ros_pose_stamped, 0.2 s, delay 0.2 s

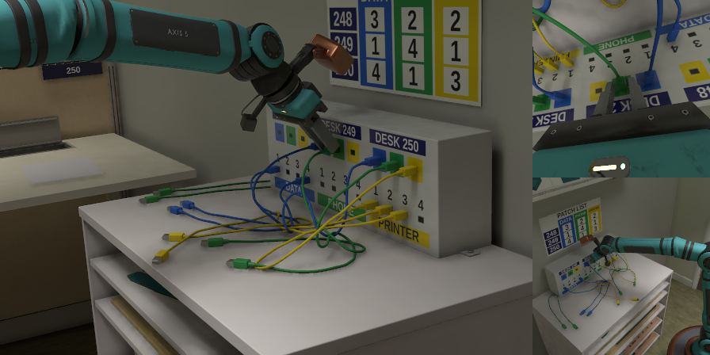R 875 -15 148, 59 -18 -79, 29 96 0, 25. Camera -194 -963 436, 67 70 -24, 71 -70 -6
pose: {position: {x: 0.8749, y: -0.0147, z: 0.1484}, orientation: {x: 0.139, y: 0.935, z: -0.048, w: 0.321}}
gripper: {position: 0.0255}

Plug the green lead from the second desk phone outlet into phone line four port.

pose: {position: {x: 0.7833, y: 0.0112, z: 0.1913}, orientation: {x: 0.039, y: 0.946, z: -0.012, w: 0.321}}
